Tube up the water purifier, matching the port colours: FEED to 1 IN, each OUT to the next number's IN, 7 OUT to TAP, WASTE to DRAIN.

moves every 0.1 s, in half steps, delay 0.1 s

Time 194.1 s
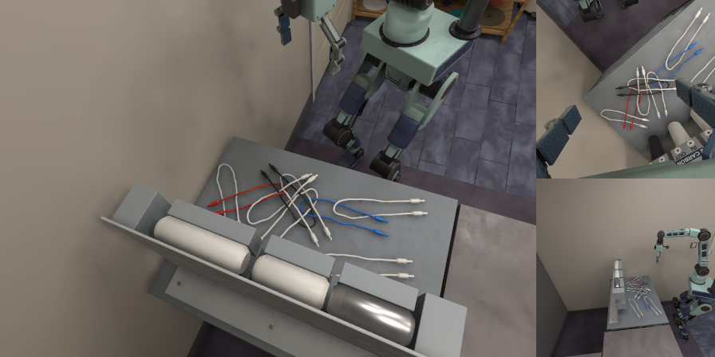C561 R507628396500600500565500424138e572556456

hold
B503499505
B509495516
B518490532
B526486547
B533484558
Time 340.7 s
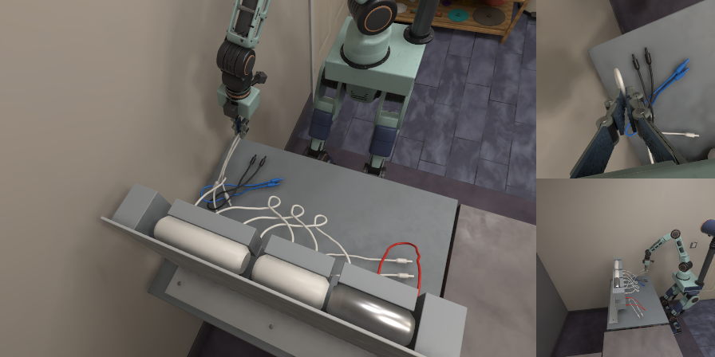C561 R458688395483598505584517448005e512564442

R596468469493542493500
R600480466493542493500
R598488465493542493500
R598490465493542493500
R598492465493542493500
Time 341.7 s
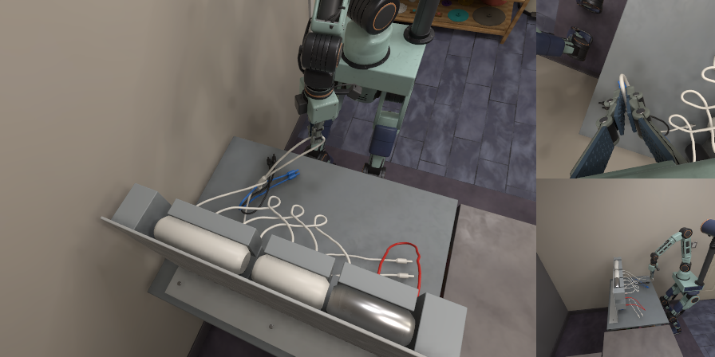C561 R509679377494600502525503403005e540555440

R602490464497538494500
R605490461497534492500
R596492467497526494500
R586494468499520494500e496502486
R567494475499512496500e492502487
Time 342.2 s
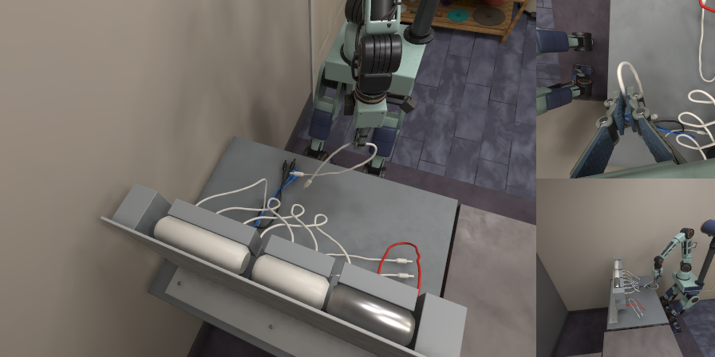C561 R536677368498600500493500400005e545555439

R546496483
R525498492
R508500497
hold
hold
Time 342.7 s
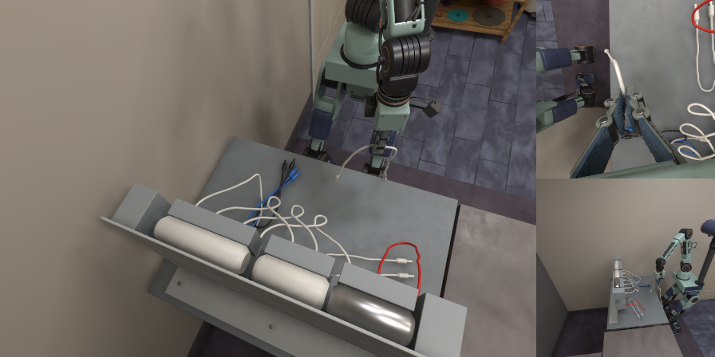C561 R547676364500600500487500401005e544556436

hold
hold
hold
hold
hold
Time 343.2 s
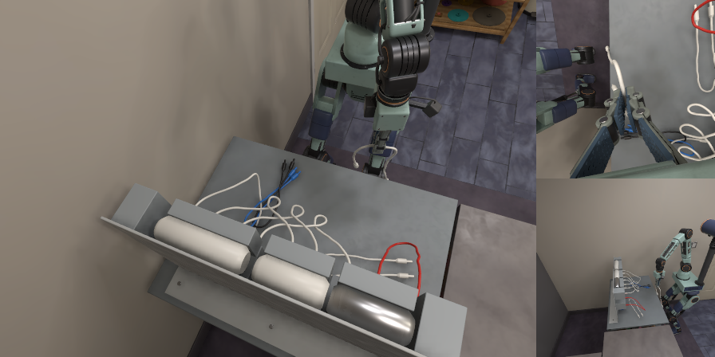C561 R547676364500600500487500401005e543556436

hold
hold
hold
hold
hold
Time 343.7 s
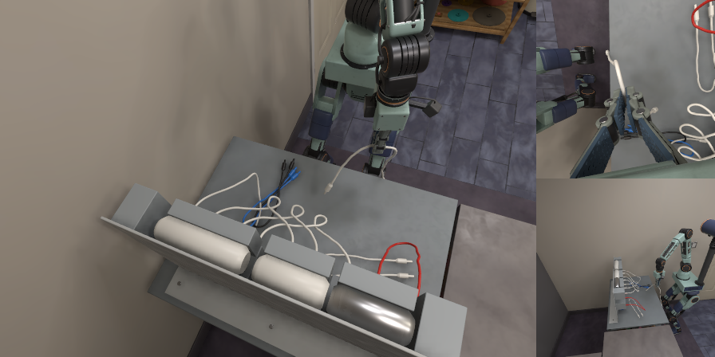C561 R547676364500600500487500401005e543556436

hold
hold
hold
hold
hold
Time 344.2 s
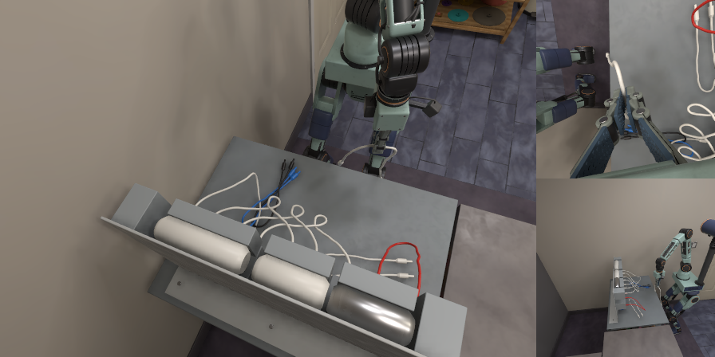C561 R547676364500600500487500401005e543556436

hold
hold
hold
hold
hold
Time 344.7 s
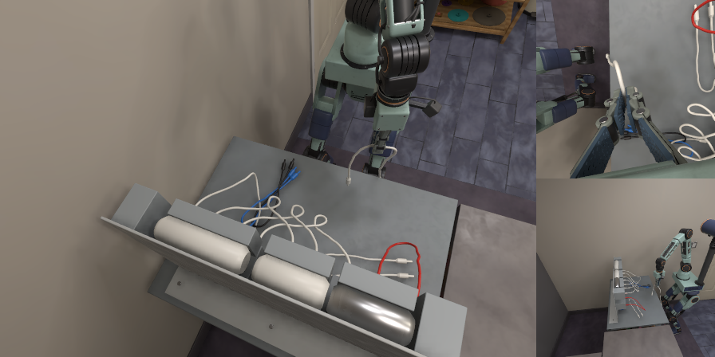C561 R547676364500600500487500401005e543556436

hold
hold
hold
hold
hold
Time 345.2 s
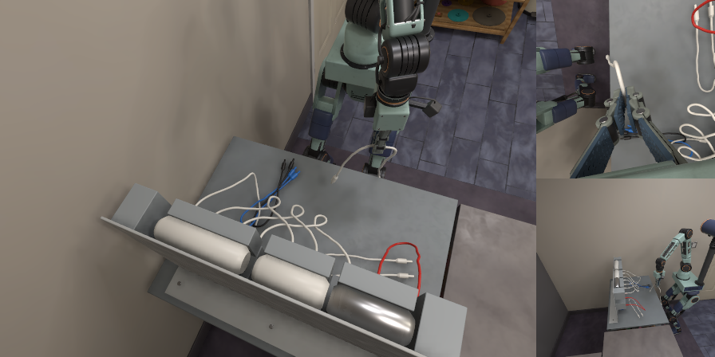C561 R547676364500600500487500401005e543556436

hold
hold
hold
hold
hold
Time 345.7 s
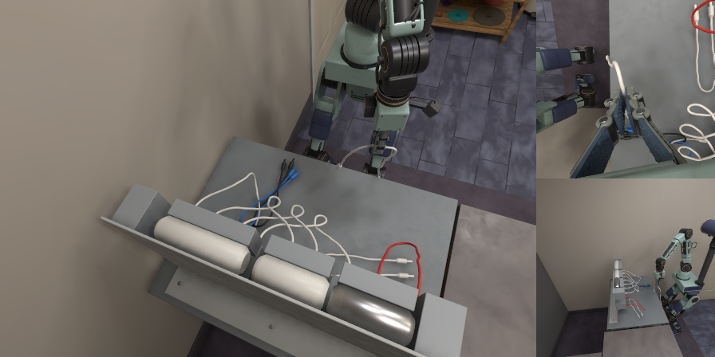C561 R547676364500600500487500401005e543556436

hold
hold
hold
hold
hold
